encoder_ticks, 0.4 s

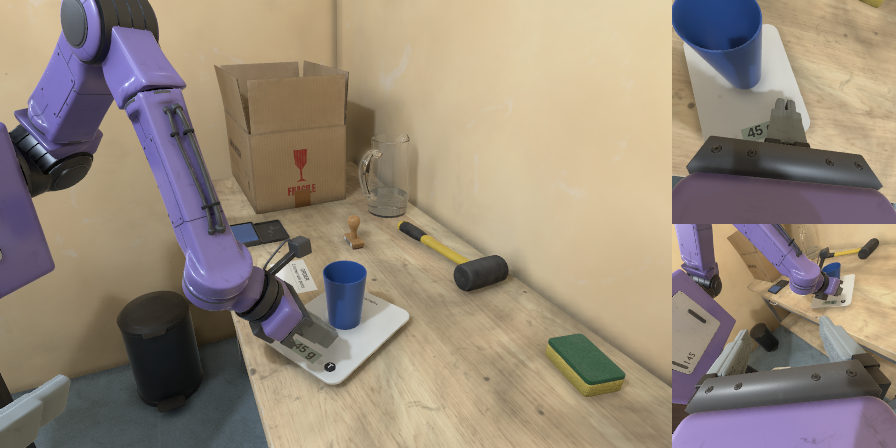R joints 143 40 26 103 50 -79 105, 453 -85 269, -24 92 -30, 95 17 -24, 94. L joints 137 -1 13 109 75 50 123, 561 264 64, 47 50 -73, 73 -69 0, 2. Torso joints 704. Camera 779 -192 501, -36 82 -44, 92 40 -1
3671,2498,2346,3224,2617,1152,3238,94,3610,2036,2201,3293,2902,2616,3445,2,704

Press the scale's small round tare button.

3671,2498,2346,3224,2617,1152,3237,94,3523,2001,2208,3205,2921,2642,3458,0,704
